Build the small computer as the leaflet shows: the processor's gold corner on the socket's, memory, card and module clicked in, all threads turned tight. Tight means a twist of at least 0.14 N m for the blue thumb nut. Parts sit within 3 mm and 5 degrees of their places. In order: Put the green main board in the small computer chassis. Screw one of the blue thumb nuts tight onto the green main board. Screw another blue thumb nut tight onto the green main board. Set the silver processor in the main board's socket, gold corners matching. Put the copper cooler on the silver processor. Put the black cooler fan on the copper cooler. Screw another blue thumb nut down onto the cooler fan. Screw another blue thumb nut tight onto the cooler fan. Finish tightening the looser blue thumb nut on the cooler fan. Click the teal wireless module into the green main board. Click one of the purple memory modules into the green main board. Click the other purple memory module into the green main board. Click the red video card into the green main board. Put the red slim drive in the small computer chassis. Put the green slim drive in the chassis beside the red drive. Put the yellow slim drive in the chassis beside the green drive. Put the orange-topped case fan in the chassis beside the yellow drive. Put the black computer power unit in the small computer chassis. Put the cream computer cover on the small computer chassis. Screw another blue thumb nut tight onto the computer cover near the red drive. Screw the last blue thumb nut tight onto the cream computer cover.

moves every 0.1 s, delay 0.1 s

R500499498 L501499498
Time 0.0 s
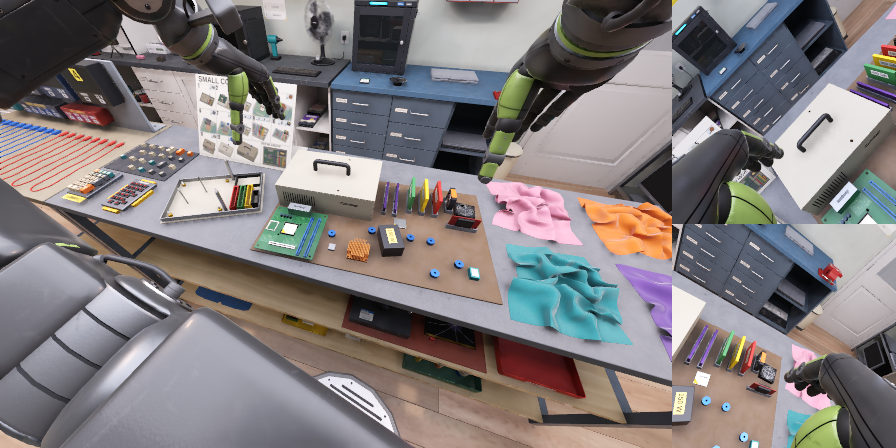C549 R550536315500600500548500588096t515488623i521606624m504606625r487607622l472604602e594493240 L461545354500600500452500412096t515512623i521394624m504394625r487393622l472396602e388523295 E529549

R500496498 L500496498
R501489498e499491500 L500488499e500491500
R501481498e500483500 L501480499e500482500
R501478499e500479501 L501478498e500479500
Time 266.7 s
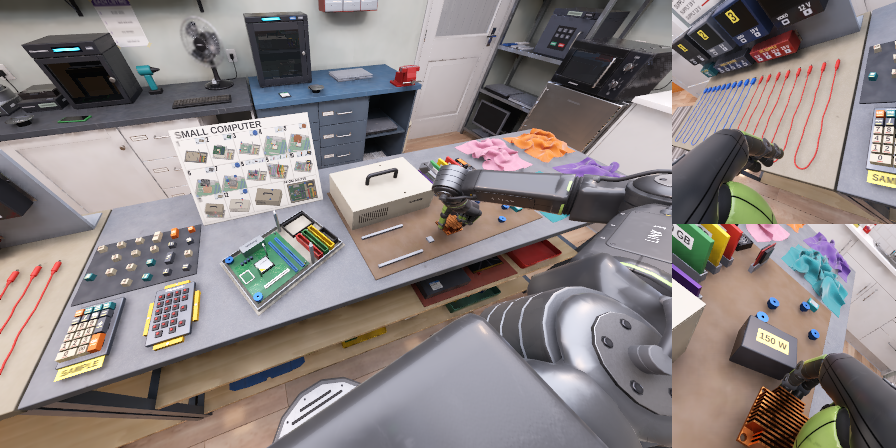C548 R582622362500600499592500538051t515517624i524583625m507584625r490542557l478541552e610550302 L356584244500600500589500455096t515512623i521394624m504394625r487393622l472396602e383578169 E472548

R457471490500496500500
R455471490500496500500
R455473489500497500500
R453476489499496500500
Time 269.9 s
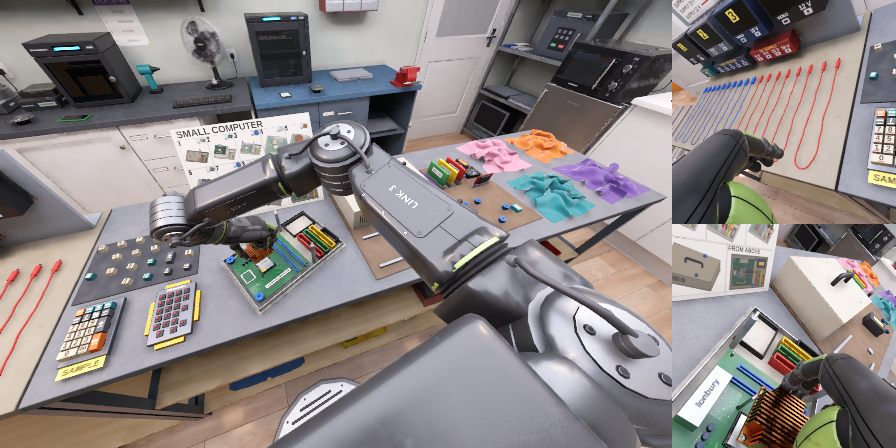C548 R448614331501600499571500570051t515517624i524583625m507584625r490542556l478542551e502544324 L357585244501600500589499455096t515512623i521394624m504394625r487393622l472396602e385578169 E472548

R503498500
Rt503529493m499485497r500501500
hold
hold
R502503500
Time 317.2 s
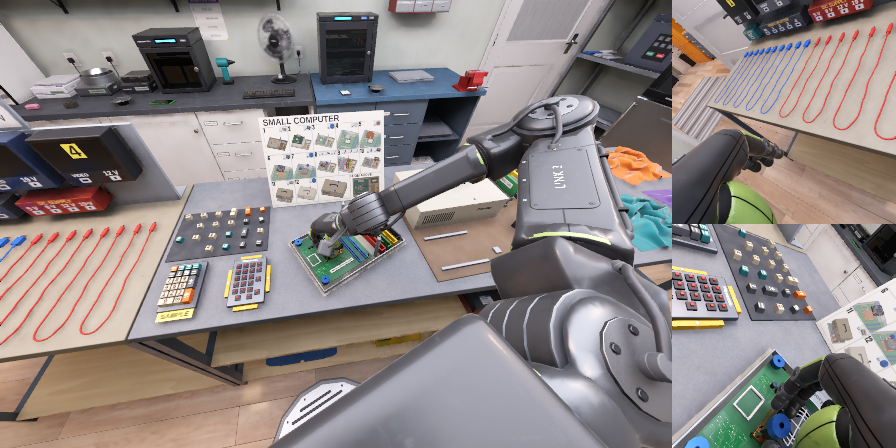C548 R492620335501600499417502555027t515526624i524568625m506568625r491540566l479539559e582538327 L356585244500600500589500455096t515512623i521394624m504394625r487393622l472396602e384578169 E472548

hold
hold
hold
Rt500505500i500496500m500495500e503506499
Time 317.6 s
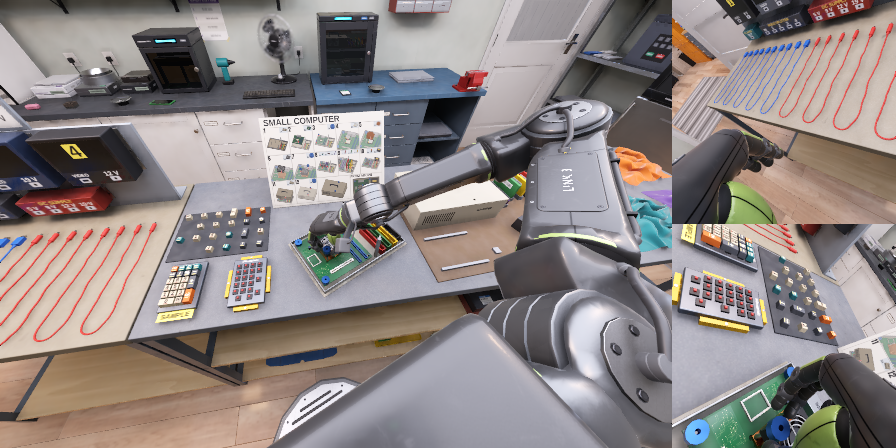C548 R492620335501600500410501544027t515526624i524568625m506568625r491540566l479539559e582538327 L356585244501600500589499455096t515512623i521394624m504394625r487393622l472396602e384579169 E472548

hold
R502500499500501500500t500505500i500496500m500495500e504508499
R501499500500502500500t500499500i500496500m500495500e504508499
Ri500496500m500495500e501505500
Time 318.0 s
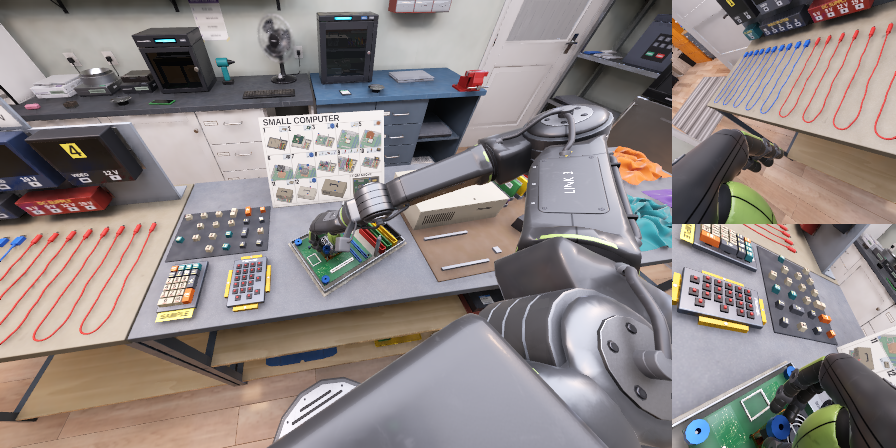C548 R492620336501600500411501545019t515529625i524563625m506563625r491540566l479539559e584541326 L356585244500600500589500455096t515512623i521394624m504394625r487393622l472396602e384579169 E472548

R500499500500502501500i500495500m500495500
Ri500495500m500499500e503506499
R501500499500503500500i500495500
R502500498500514499500t500504500i499500500m500499500
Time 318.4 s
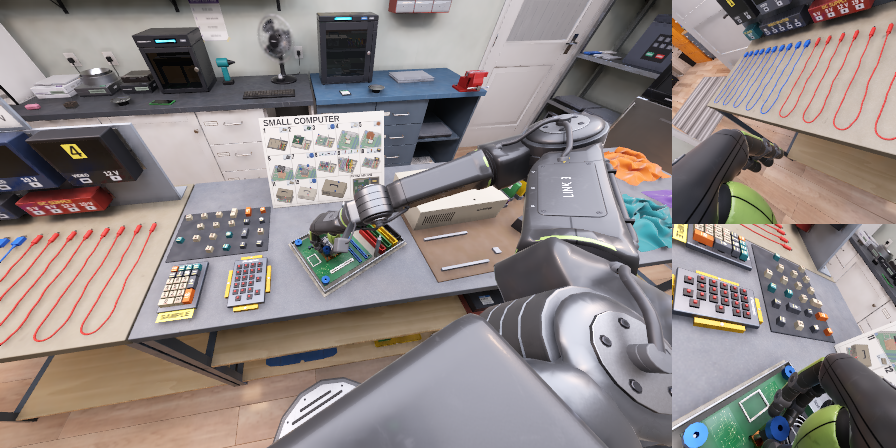C548 R492620336500600499412500547017t515526625i524558626m506559626r491540566l479539559e584543326 L356585244501600500589499455096t515512623i521394624m504394625r487393622l472396602e384579169 E472548

R502499499500527500500t501510498i499497499m500495498r499500499l500500499
R502500500500540500500t501515496i498494497m500492496r499500497l500500497
R502500500500549500500t502517495i498491497m499489495
R502500500500552500500t501514496i498492497m499490496r500500497e455506519
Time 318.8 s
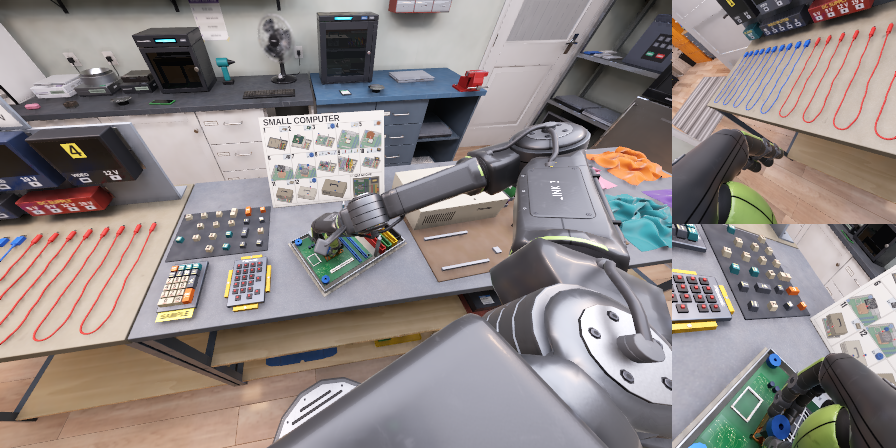C548 R492620336500600499443501582014t515530624i524558625m507559626r490540564l479540557e576548331 L356585244500600500589500455096t515512623i521394624m504394625r487393622l472396602e384578169 E472548

R502499500500553500500t501516495m499489495r500500497l501501498
R503499500500553499500l501501498e446507513
R503499499500553499500r500500497l500501498e448505509
R503499498500553499500r500501497l500500498e450494506
